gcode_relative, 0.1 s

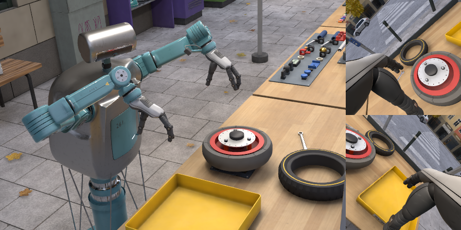R 447 -262 265, 0 0 -100, 100 0 0, 96, tips 15 -12 123, 21 106 124, 4 106 125. L 539 122 295, -1 -3 -100, -100 5 1, 96, tips 15 12 123, 21 -106 124, 4 -106 125. Base. Camera 1166 -1481 1020, -42 79 -44, 90 43 -8

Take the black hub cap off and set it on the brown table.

T2 G91 G1 X10.5 Y7.2 Z-4.8 A-3.5 B1.7 C-5.2 S96.0
